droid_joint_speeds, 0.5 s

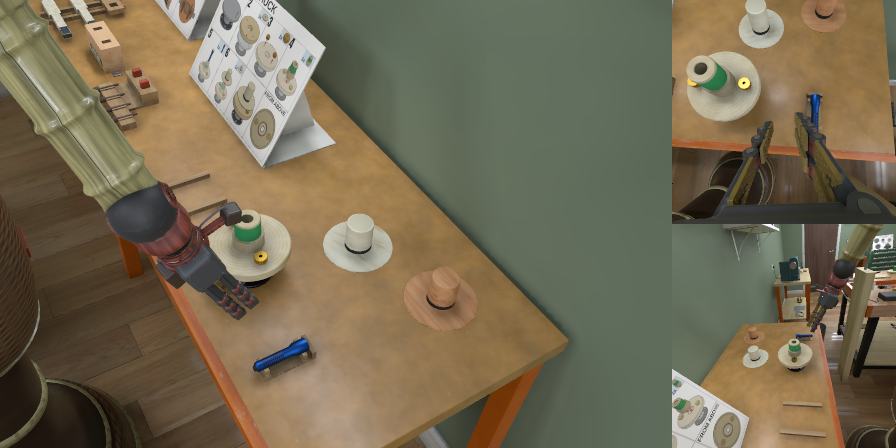R joints 51 8 50 93 56 24 74, 452 -364 973, 41 4 -91, 8 -100 0, 35. Torso joints 335. Camera 208 -961 1790, 41 57 -71, 84 -54 5

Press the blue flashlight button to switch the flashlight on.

[-0.03, 0.75, -0.69, -0.13, -1.60, 0.20, 1.62, 0.76, 0.000]
